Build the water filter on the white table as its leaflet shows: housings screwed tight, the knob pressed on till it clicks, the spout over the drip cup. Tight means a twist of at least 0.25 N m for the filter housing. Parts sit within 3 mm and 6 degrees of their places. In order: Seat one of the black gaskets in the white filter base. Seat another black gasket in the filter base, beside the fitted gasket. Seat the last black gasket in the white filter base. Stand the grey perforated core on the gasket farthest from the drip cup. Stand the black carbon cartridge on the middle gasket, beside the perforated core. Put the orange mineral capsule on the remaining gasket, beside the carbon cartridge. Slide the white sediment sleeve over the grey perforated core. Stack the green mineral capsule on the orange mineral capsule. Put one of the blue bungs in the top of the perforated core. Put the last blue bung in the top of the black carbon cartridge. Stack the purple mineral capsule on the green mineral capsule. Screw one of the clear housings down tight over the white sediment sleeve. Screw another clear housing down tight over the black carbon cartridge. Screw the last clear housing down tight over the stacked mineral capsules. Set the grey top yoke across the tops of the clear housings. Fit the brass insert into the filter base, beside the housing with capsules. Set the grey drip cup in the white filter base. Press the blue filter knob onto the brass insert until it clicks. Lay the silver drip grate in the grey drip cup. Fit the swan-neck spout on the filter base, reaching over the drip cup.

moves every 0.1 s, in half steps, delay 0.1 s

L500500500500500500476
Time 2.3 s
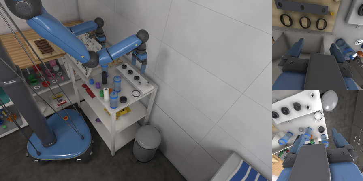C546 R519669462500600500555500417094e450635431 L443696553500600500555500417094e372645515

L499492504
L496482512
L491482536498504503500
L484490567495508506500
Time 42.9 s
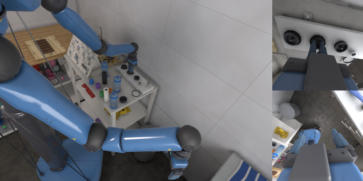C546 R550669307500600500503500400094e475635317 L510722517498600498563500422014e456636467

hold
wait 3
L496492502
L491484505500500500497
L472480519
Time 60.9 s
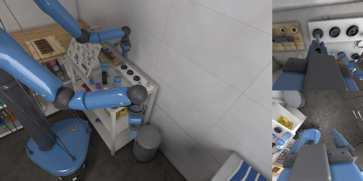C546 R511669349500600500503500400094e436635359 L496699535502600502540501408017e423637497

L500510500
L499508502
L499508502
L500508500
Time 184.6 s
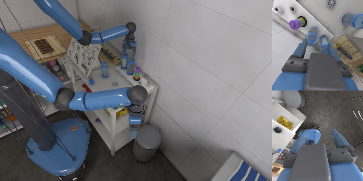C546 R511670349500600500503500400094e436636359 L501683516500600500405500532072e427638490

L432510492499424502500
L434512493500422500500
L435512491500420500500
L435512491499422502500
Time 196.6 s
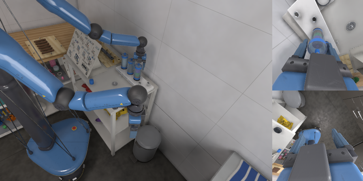C546 R511670349500600500503500400094e436636359 L524698500500600500400500495068e447622486

L500500500500392500500
L500500500500394500500
L500500500500394500500
L500500500500392500500
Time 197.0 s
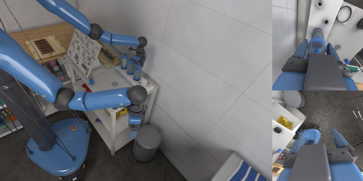C546 R511670349500600500503500400094e436636359 L524698500500600500436500423068e447622486

L500498500500392500500
L500498500500392500500
L500500500500392500500
L500500500500392500500
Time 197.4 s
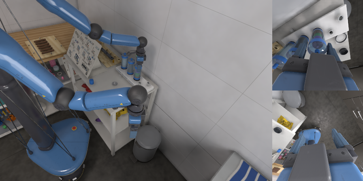C546 R511670349500600500503500400094e436636359 L524698500500600500514500401068e447622486

L500498500500392500500
L500498500498392499500
L500500500498392499500
L499500502500392500500
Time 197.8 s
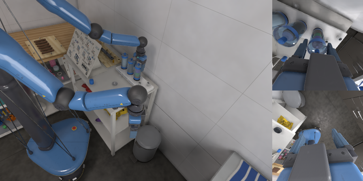C546 R511670349500600500503500400094e436636359 L524698500500600500583500445068e447622486

L499498502500394500500
L500498500500400500478
L500500500500438500500
hold
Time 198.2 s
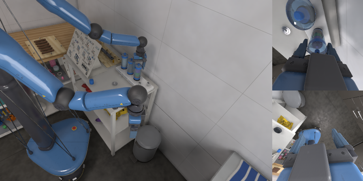C546 R511670349500600500503500400094e436636359 L524698500500600500597500522068e447621486

L498500499500498500500
L500500500
hold
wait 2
L500500500500546500500
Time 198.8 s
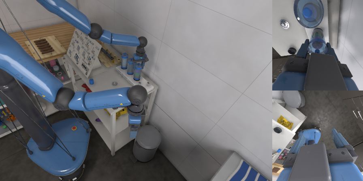C546 R511670349500600500503500400094e436636359 L524698500500600500595500531058e447621486

L500500500500594500500
L500500500500608500500
L500500500500608500500
L500500500500608500500
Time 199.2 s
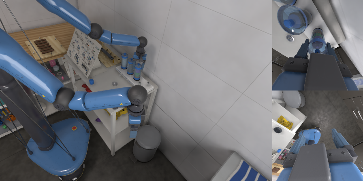C546 R511670349500600500503500400094e436636359 L524698500500600500597500475058e447621486

L498500499500608500500
L498500499500608500500
L498500499500608500500
L498500499500608500500
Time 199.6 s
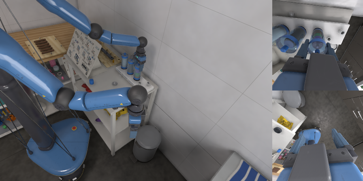C546 R511670349500600500503500400094e436636359 L524699500500600500547500411058e447622486

L498500499500606500500
L498500499500608500500
L498500499500608500500
L498500499500608500500
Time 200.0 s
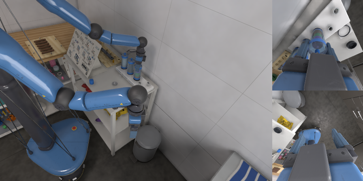C546 R511670349500600500503500400094e436636359 L524699500500600500466500406058e447622486

L497500500500608500500
L497500500500608500500
L497500500500608500500
L499500502500608500500
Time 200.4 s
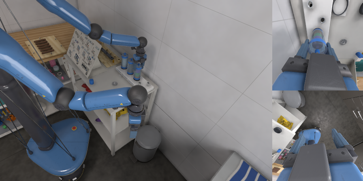C546 R511670349500600500503500400094e436636359 L524699500500600500407500463058e447622486

L499500502500608500500
L499500502500608500500
L499500502500606500500
L499500502500606500500
